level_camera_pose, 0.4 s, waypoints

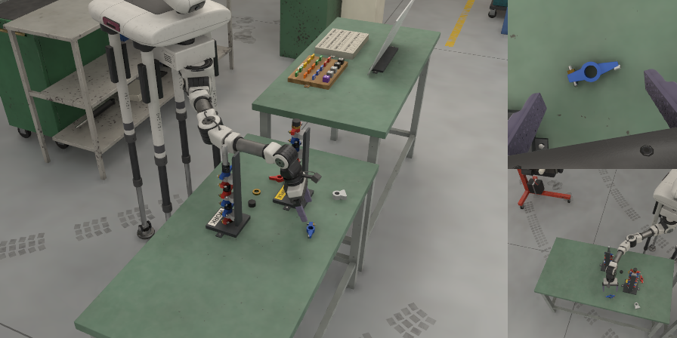R 160 1246 1514, 33 94 -7, -21 1 -98, 99. Base. Camera 1354, -1 58 82, 100 2 0
R540811629533594493479501402099 B500500500

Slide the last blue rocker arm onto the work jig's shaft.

R545833628537593495488500401099
